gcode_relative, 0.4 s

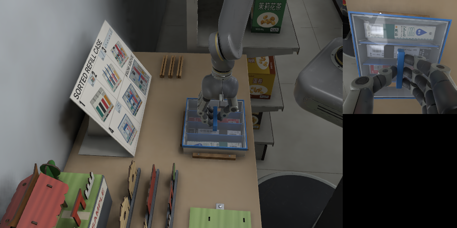R 374 195 79, 5 2 -100, 80 59 5, 8, tips 0 -16 175, 30 15 178, 0 15 178, -30 15 178. Base. Camera -67 861 894, 49 -50 -71, -75 -66 -4

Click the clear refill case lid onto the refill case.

G91 G1 X-0.1 Y-0.6 Z-10.5 A0.0 B0.0 C0.0 S0.0
M100 (index) 0.0 1.1 -0.1
